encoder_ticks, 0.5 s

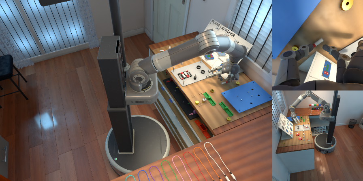R joints 7 55 34 83 -47 57 -135, 682 188 851, 3 7 -100, -91 42 0, 30, tips 0 -26 171, 30 125 156, 0 27 176, -30 126 156. Torso joints 758. Base. Camera 85 -848 1955, -5 65 -76, 100 1 -5
2124,2673,2436,2993,1508,2698,514,30,0,-26,171,30,125,156,0,27,176,-30,126,156,758,0,0,2048

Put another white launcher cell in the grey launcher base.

2120,2688,2429,2993,1505,2681,524,36,0,-29,174,30,126,156,0,30,177,-30,126,156,758,0,0,2048
